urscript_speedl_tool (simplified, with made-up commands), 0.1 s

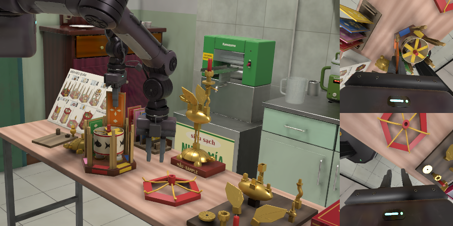R -22 461 1184, 0 100 0, 100 0 -7, 26. L -187 407 1596, 0 100 0, -21 0 -98, 4. Base. Camera 1392, 1 26 96, 100 -4 0

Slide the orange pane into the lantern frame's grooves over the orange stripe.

right: speedl(in_tool([0.000, 0.000, 0.000, 0.00, 0.00, 0.00]), a=5)
right: rq_move(194)
left: speedl(in_tool([-0.001, 0.002, 0.178, 0.00, 0.00, 0.00]), a=5)
left: rq_move(255)
set_base([0.000, 0.000, 0.00])
